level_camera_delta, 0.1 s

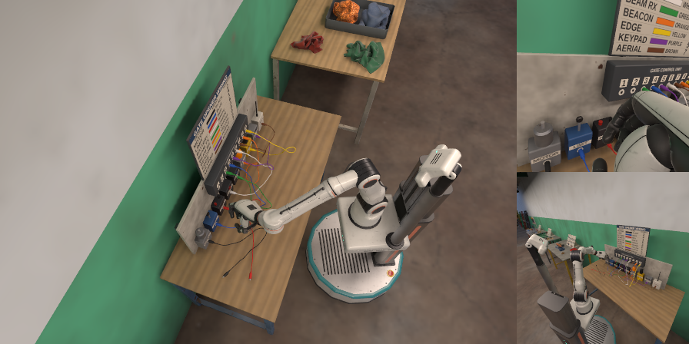R -202 1590 644, -45 89 -10, -43 -11 90, 14, tips 24 42 154, 24 92 157, 9 62 105, -14 57 94, -30 56 85. Base. Camera 1819, -5 87 50, 100 5 0

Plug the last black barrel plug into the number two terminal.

R493536448491481498500t500499500i500500500m500500500r500500500l500500500 B500500500
